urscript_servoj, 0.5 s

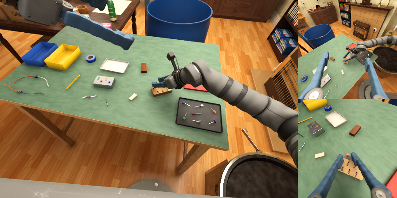R joints 52 33 -65 106 -150 67 -2, 592 -4 53, 46 53 -71, 76 -65 1, 28. L joints 79 52 -31 139 -123 101 -9, 418 108 427, 56 -61 -56, -81 -55 -22, 124. Camera 94 5 578, 60 4 -80, 7 -100 0
servoj([0.9143, 0.5781, -1.1340, 1.8468, -2.6129, 1.1656, -0.0363]) # right
rq_move(197) # right
servoj([1.3761, 0.9002, -0.5483, 2.4249, -2.1433, 1.7644, -0.1561]) # left
rq_move(0) # left

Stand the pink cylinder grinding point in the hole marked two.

servoj([0.9640, 0.4870, -1.1516, 1.7872, -2.6396, 1.2068, -0.0184]) # right
